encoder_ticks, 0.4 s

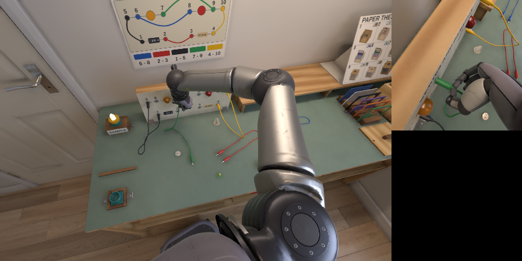R joints 98 43 64 83 82 68 -12, 599 -208 132, 51 35 -78, -34 -75 -56, 0, tips 15 29 91, 16 42 91, 6 37 53, -9 36 48. Torso joints 825. Base. Head -28 56. Camera 115 -36 685, 49 -26 -83, -47 -88 0
3161,2539,2777,2988,2986,2819,1909,0,15,29,91,16,42,91,6,37,53,-9,36,48,825,0,0,2048,1726,2685

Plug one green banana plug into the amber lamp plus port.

3161,2540,2777,2990,2985,2819,1910,20,14,16,91,14,62,92,5,37,61,-9,34,55,825,0,0,2048,1726,2684
